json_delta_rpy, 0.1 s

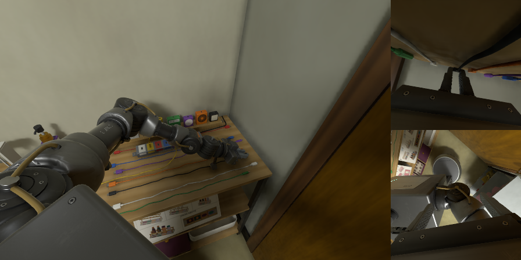R 137 -266 547, -12 8 -99, 18 -98 -10, 110. L 667 153 20, 68 -54 -50, 62 78 0, 16. Base. Head 34 42. Camera 120 47 629, 62 42 -67, 56 -83 0

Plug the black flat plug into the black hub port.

{"left": {"position": {"x": -2.0, "y": 1.4, "z": 18.3}, "rotation": {"roll": -0.3, "pitch": 1.0, "yaw": 0.5}, "grip": 0.00}}
